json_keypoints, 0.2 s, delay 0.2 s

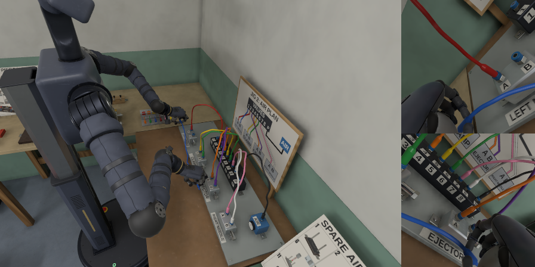R 387 -301 64, 13 -25 -96, 94 -28 20, 1, tips 18 35 106, 20 56 108, 6 45 62, -10 43 55, -22 42 51. L 503 160 68, 22 24 -94, -97 10 -20, 1, tips 17 -35 106, 18 -56 108, 7 -45 63, -10 -43 56, -22 -42 51. Base. Camera 97 -815 843, 38 68 -63, 89 -46 4
{"right": {"points": [372.1, -270.7, 179.6, 377.7, -298.0, 62.4, 397.1, -303.8, 66.5], "thumb": [17.8, 35.4, 105.8], "index": [20.4, 56.5, 108.5], "middle": [6.4, 45.5, 62.2], "ring": [-9.8, 43.0, 55.4], "little": [-21.9, 42.1, 50.8]}, "left": {"points": [476.2, 130.8, 181.1, 492.7, 160.8, 65.6, 512.9, 158.7, 69.9], "thumb": [16.6, -34.7, 105.8], "index": [18.5, -55.9, 108.1], "middle": [6.7, -45.1, 62.6], "ring": [-9.9, -42.8, 55.8], "little": [-21.9, -42.1, 51.0]}, "base": [0.0, 0.0, 0.000]}

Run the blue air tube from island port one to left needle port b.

{"right": {"points": [378.0, -240.4, 193.1, 392.0, -236.4, 73.5, 410.0, -244.3, 77.0], "thumb": [19.9, 43.9, 102.2], "index": [20.7, 47.2, 103.5], "middle": [6.4, 45.5, 62.6], "ring": [-9.9, 43.2, 55.0], "little": [-21.5, 42.1, 50.9]}, "left": {"points": [503.3, 166.2, 247.6, 513.2, 161.6, 127.7, 532.8, 159.4, 131.0], "thumb": [18.1, -43.0, 101.7], "index": [20.1, -46.7, 103.1], "middle": [6.8, -45.1, 62.6], "ring": [-10.0, -42.8, 55.5], "little": [-21.5, -42.2, 51.0]}}
